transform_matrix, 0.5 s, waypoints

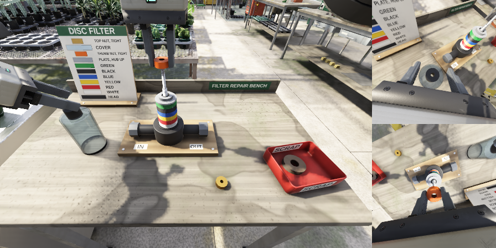R 468 54 259, 0 0 -100, 11 99 0, 32. L 440 291 174, 50 -49 -71, -70 -71 0, 66. Base. Head 0 43. Camera 123 0 392, 73 0 -69, 0 -100 0
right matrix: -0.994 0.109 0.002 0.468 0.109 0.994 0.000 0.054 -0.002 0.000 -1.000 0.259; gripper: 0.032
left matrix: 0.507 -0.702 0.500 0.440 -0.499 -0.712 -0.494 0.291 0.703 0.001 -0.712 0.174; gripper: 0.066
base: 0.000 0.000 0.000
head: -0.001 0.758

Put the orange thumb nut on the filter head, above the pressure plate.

right matrix: -0.995 0.102 0.003 0.466 0.102 0.995 0.000 0.054 -0.003 0.000 -1.000 0.219; gripper: 0.024
left matrix: 0.508 -0.703 0.498 0.442 -0.500 -0.712 -0.494 0.289 0.701 0.001 -0.713 0.145; gripper: 0.028
